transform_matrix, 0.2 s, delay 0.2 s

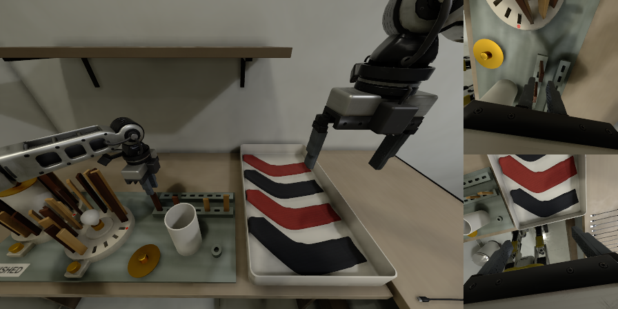R 353 -197 375, 0 0 -100, 0 -100 0, 110. L 478 275 159, 0 0 -100, 100 1 0, 22. Base. Camera 128 2 547, 82 2 -58, 2 -100 0
right matrix: 1.000 0.000 0.001 0.353 0.000 -1.000 0.000 -0.197 0.001 0.000 -1.000 0.375; gripper: 0.110
left matrix: -0.009 1.000 0.002 0.478 1.000 0.009 0.002 0.275 0.002 0.002 -1.000 0.159; gripper: 0.022
base: 0.000 0.000 0.000

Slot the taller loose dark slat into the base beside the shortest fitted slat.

left matrix: -0.011 1.000 0.003 0.478 1.000 0.011 0.002 0.275 0.002 0.003 -1.000 0.136
